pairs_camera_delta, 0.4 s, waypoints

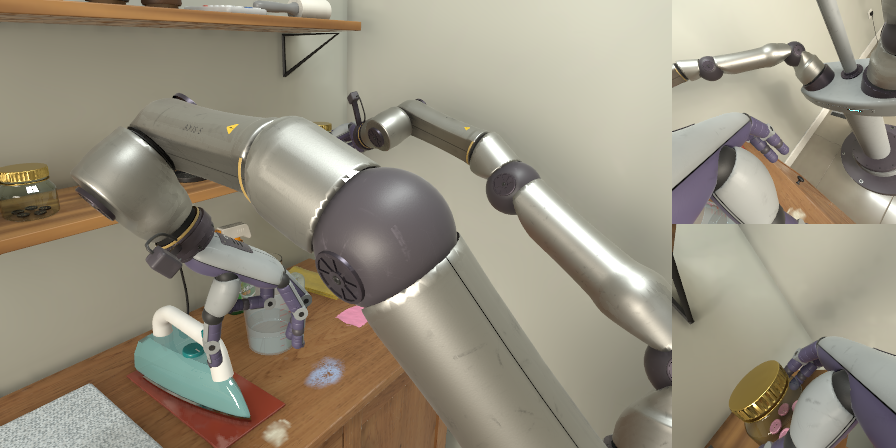R -39 -203 1212, -86 21 46, 39 -31 87, 75, tips 16 4 137, 27 95 138, 6 96 138, -11 28 70. L -97 145 589, 0 93 35, -89 16 -42, 84, tips 17 -1 137, 27 -101 138, 5 -102 138, -11 -30 88. Camera 603, 0 -94 -33

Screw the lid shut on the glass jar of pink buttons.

R: position x=+2 y=-1 z=-3 rotation rx=+0.5 ry=-0.3 rz=-0.6 grip=+20 thumb thumb_x=+1 thumb_y=-11 thumb_z=+0 index index_x=+1 index_y=+12 index_z=+0 middle middle_x=+0 middle_y=+12 middle_z=+0 ring ring_x=+0 ring_y=+1 ring_z=+10 | L: position x=+0 y=+0 z=+0 rotation rx=+0.0 ry=+0.4 rz=+0.1 grip=+1 thumb thumb_x=+0 thumb_y=+1 thumb_z=+0 index index_x=+0 index_y=+0 index_z=+0 middle middle_x=+0 middle_y=+0 middle_z=+0 ring ring_x=+0 ring_y=+0 ring_z=+0
